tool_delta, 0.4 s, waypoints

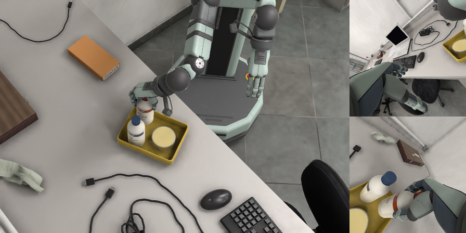R -25 1347 784, 0 100 0, -96 0 29, 47, tips 13 7 105, 18 65 105, 4 68 105, -11 64 102. L 294 1224 807, 0 100 0, 6 0 100, 81, tips 13 10 103, 18 -89 104, 3 -89 105, -11 -90 102. Camera 2389, 5 87 48, 100 -5 0

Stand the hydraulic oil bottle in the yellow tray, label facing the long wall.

R499502532500500500486t501526496i499485497m500491498r500497499 L500500500
